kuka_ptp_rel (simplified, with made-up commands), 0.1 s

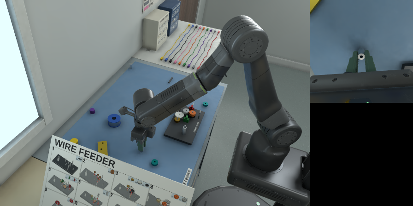R joints -32 41 87 0 51 31, 519 208 889, 0 0 -100, 1 -100 0, 14. Torso joints 440. Base. Camera 253 843 1688, 26 -72 -64, -92 -39 7

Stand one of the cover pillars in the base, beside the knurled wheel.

PTP_REL {A1 0.07, A2 -0.75, A3 -0.13, A4 0.00, A5 0.87, A6 -0.06}
GRIP(7.3)
